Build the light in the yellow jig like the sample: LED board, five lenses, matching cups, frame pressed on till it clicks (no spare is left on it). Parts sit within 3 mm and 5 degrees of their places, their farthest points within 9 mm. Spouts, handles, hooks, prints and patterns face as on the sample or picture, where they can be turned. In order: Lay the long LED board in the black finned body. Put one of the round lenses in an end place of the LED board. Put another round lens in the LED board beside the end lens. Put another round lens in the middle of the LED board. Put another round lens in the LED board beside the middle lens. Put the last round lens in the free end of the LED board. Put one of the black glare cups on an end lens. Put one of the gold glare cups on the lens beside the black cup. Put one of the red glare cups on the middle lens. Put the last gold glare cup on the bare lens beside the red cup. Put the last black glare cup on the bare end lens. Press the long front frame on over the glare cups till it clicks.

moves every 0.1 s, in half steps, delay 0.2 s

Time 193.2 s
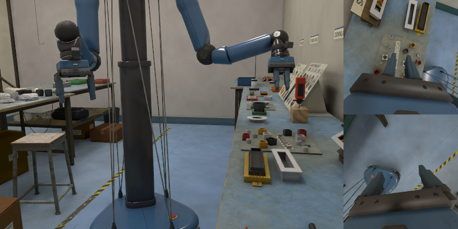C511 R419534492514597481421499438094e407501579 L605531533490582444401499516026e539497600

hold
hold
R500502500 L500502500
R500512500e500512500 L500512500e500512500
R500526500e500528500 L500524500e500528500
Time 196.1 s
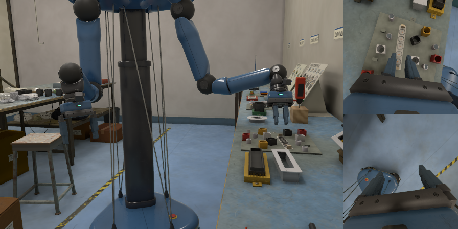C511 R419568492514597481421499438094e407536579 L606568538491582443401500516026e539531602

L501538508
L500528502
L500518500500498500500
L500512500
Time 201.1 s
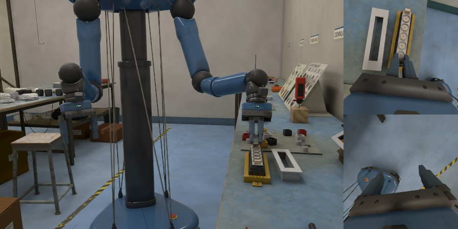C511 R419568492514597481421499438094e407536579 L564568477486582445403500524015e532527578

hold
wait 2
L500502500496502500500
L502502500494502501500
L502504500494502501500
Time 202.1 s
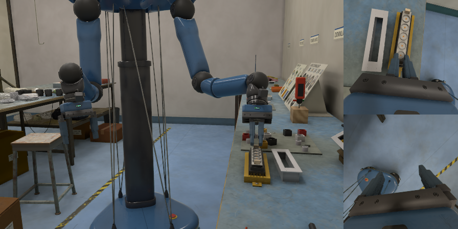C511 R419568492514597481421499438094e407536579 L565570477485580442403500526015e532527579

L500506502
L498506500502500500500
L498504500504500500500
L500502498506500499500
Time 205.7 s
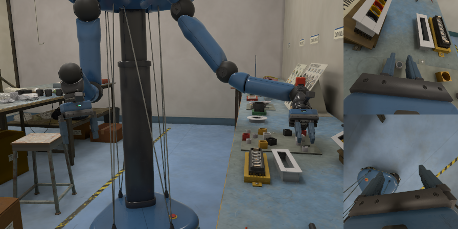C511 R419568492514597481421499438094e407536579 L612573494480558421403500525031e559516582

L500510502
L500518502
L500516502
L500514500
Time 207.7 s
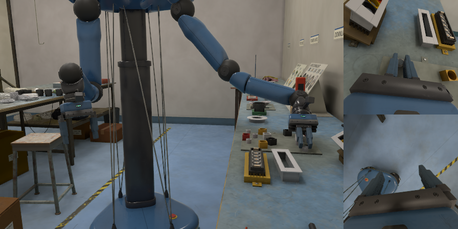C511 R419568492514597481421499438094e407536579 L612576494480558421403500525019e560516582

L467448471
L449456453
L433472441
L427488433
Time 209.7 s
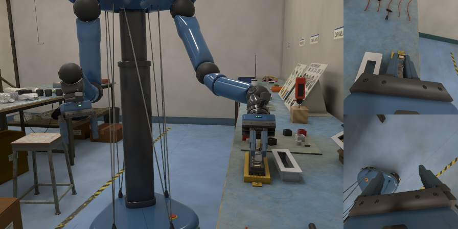C511 R419568492514597481421499438094e407536579 L556567444480558421403500525019e535516561

hold
L500500500
hold
hold
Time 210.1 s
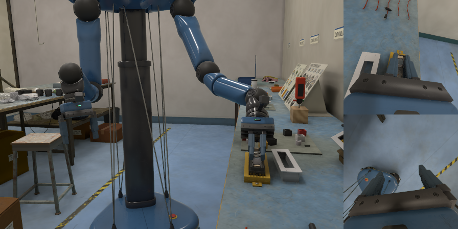C511 R419568492514597481421499438094e407536579 L556569443480558421403500525019e535516561

L500504500
L500506500
L500506500
L500504500
L500504500
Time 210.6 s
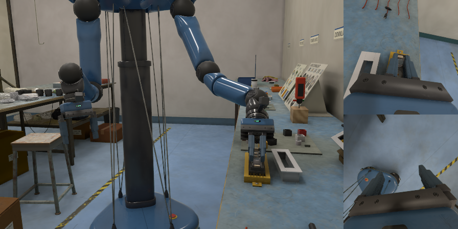C511 R419568492514597481421499438094e407536579 L556570443480558421403500525019e535515560

L500504500
hold
L500502502
hold
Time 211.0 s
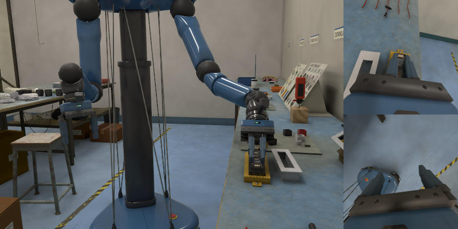C511 R419568492514597481421499438094e407536579 L556571443480558421403500525019e536515560

hold
hold
L500502500500500500512
hold
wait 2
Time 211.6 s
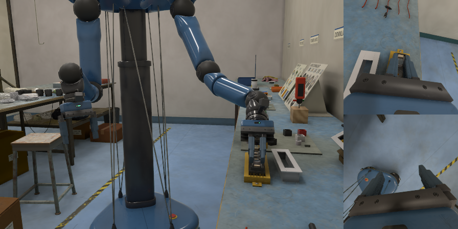C511 R419568492514597481421499438094e407536579 L556571443480558421403500525020e536515560

L500498500
L501488506
L501472514
L506466540502500500500
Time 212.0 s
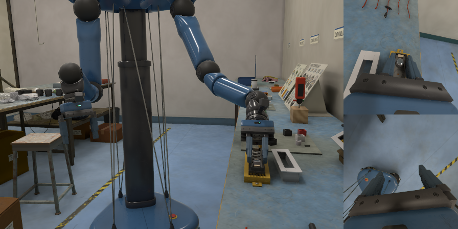C511 R419568492514597481421499438094e407536579 L556571443480558421403500525031e535516561

L511470565
L515480587
L518490599
L519498603502502502500
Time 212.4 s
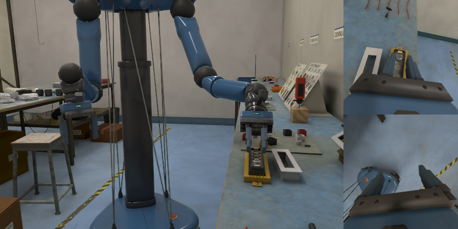C511 R419568492514597481421499438094e407536579 L558564454480559421403500524031e532525574

L519500603
L519500603502500500500
L519500603
L517500605502502500500
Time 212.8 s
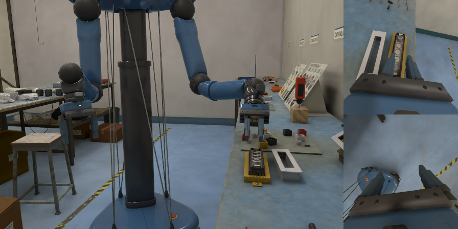C511 R420568492514597481421499438094e407536579 L562563477480559422403499525031e527532591

L517500605502502500500
L519502603502500500500
L518506599
L517512587
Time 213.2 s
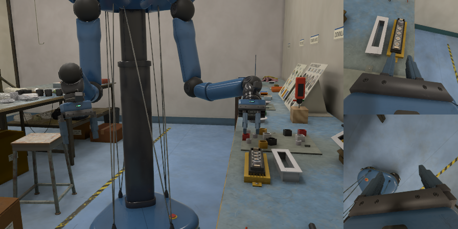C511 R419568492514597481421499438094e407536579 L566563500480561423403500525031e521535604

L513520571502502500500
L509528551
L506532534
L504528518
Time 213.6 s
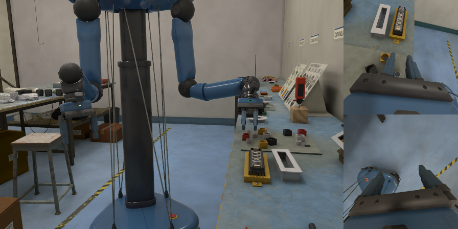C511 R419568492514597481421499438094e407536579 L569567518480562424403500525031e516536610

L503520508
L500512502
L500508500
L500504500
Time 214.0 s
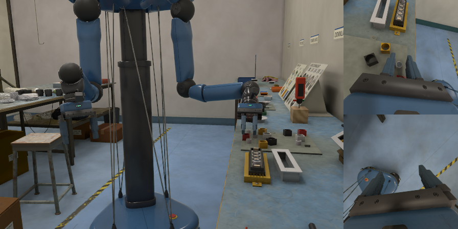C511 R419568492514597481421499438094e407536579 L570572522480562424403500525031e515536610

hold
hold
L500508500500498500500
L500516500
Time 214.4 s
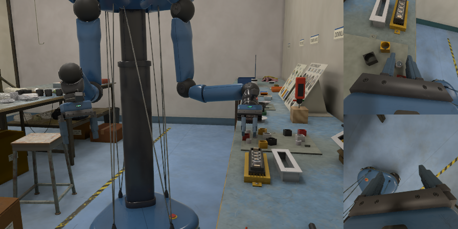C511 R419568492514597481421499438094e407536579 L570573522480562424403499525031e515536610

L500516500
L500514500
L500508500
L500504500500498498500
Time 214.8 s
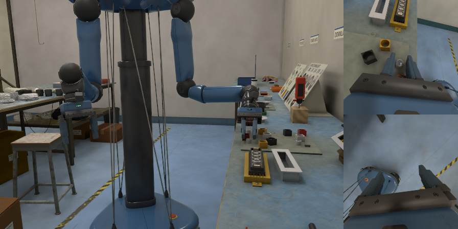C511 R419568492514597481421499438094e407536579 L570576522480562424403499525031e515536611

hold
L498500500500500500500
hold
hold
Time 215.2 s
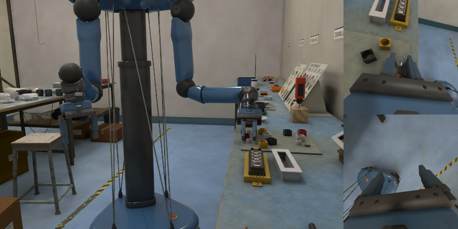C511 R419568492514597481421499438094e407536579 L570577522481562424403500524031e514536611

L502500500500500500486
hold
hold
hold
hold
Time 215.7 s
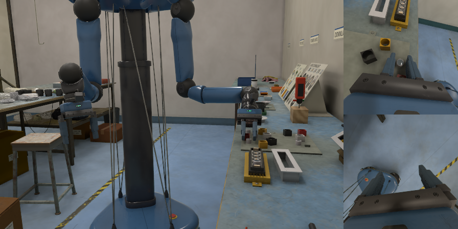C511 R419568492514597481421499438094e407536579 L570577522481562424403500524030e515536611

hold
L498496500
L498484498500500500497
L499468492
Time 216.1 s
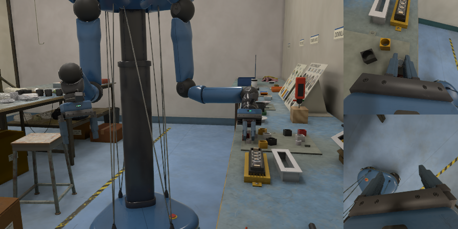C511 R419568492514597481421499438094e407536579 L570577522481562424403500524019e514536611

L497452472
L491444451
L486458425
L484476403
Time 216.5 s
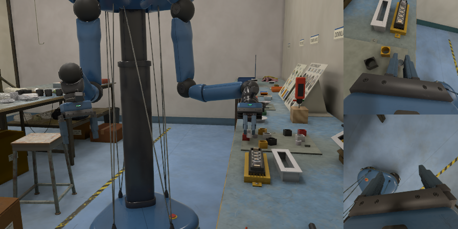C511 R419568492514597481421499438094e407536579 L569567516481562424403500524019e516536609

L483490395
L483498393
L483500393
L481500395
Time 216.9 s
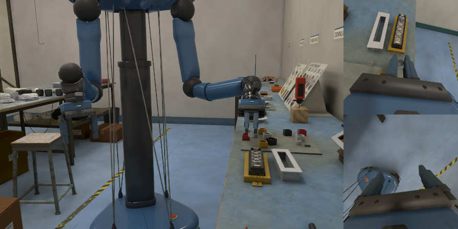C511 R420568492514597481421499438094e407536579 L565564493481562424403500524019e524534598

L481500397
L483500399
L487500411
L488502423
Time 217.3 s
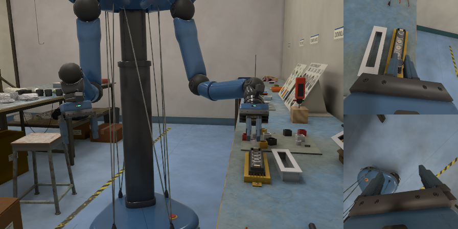C511 R419568492514597481421499438094e407536579 L561564470481562424403500524019e530529583

L489504437
L493506450
L494510462
L497512472
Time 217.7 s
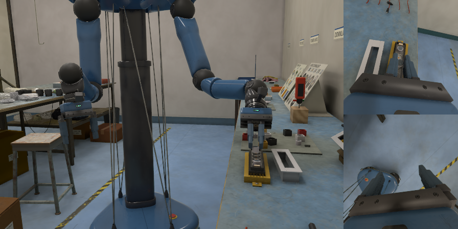C511 R419568492514597481421499438094e407536579 L558565455481562424403500524019e533523571

L498512484
L497512492
L500508496
L500504498
